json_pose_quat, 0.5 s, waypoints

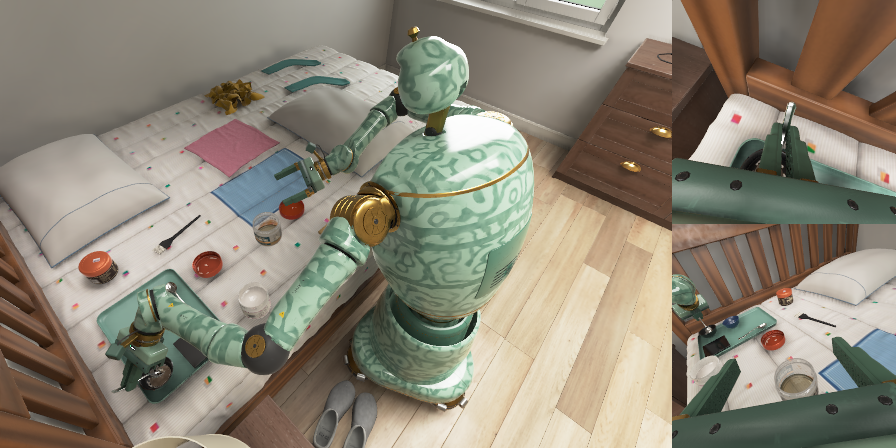R 502 213 211, 35 88 -32, 93 -37 0, 110. L 305 795 93, -20 67 -72, 96 29 0, 7. Base. Camera -158 587 923, 48 -44 -76, -65 -76 2
{"right": {"position": [0.502, 0.213, 0.211], "rotation": [0.328, -0.673, -0.453, -0.484], "gripper": 0.110}, "left": {"position": [0.305, 0.795, 0.093], "rotation": [0.301, -0.554, -0.743, -0.223], "gripper": 0.007}, "base": [0.000, 0.000, 0.000]}

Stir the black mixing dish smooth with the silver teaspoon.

{"left": {"position": [0.323, 0.798, 0.100], "rotation": [0.325, -0.629, -0.626, -0.327], "gripper": 0.000}}
